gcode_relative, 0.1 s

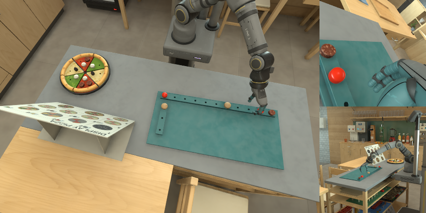R 470 394 70, 0 -1 -100, 88 48 0, 43, tips 13 11 105, 17 67 105, 3 67 106. Base. Camera 880 64 763, -40 -11 -91, -24 97 -1

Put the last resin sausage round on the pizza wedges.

G91 G1 X-2.7 Y23.6 Z-1.2 A-0.1 B0.4 C2.4 S43.4
